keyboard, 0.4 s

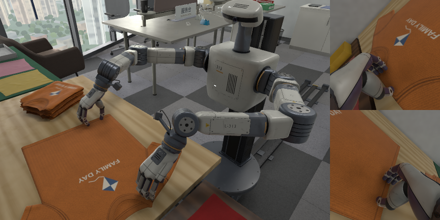R -302 567 786, -1 100 0, -78 0 -62, 47, tips 15 16 124, 21 78 125, 4 78 125, -12 79 122, -27 80 109. L -37 566 451, 0 100 0, 78 0 62, 47, tips 15 -16 125, 21 -78 125, 4 -78 125, -12 -79 122, -27 -80 109. Base. Camera 1387, 0 55 84, 100 0 0

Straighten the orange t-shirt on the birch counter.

R> f2 L> f2
